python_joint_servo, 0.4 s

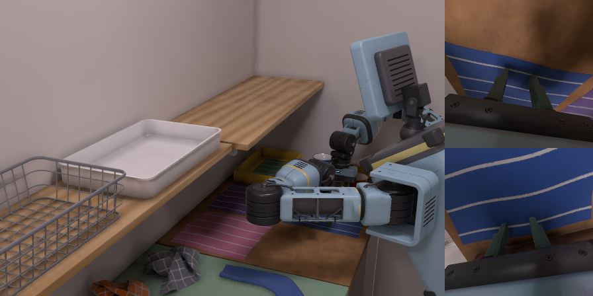R joints 145 32 -114 120 -78 66 -22, 427 -107 20, -3 8 -100, 97 23 -1, 38. L joints 123 44 -92 137 -99 70 18, 376 87 21, 9 -33 -94, 97 25 1, 38. Torso joints 298. Base. Camera -436 1552 842, 61 -72 -33, -76 -65 0
right.servo_j([2.525, 0.564, -1.996, 2.090, -1.366, 1.159, -0.389])
right.gripper.move(0.038)
left.servo_j([2.140, 0.772, -1.603, 2.389, -1.733, 1.224, 0.320])
left.gripper.move(0.038)
torso.move(0.298)
base.move(0.000, 0.000, 0.000)

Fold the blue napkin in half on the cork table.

right.servo_j([2.510, 0.560, -2.004, 2.087, -1.387, 1.149, -0.384])
left.servo_j([2.121, 0.774, -1.614, 2.386, -1.759, 1.216, 0.317])
